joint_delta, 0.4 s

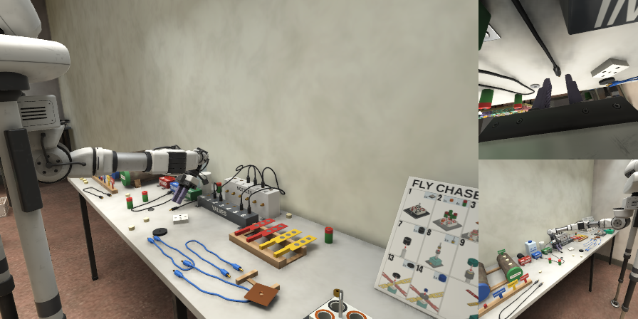R joints 25 80 -94 57 112 -108 48, 757 77 42, -61 14 -78, -22 -98 0, 28. Torso joints 617. Base. Camera -138 -900 504, 80 56 -22, 57 -82 -4

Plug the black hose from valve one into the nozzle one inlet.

R492479486480498507484500 T499
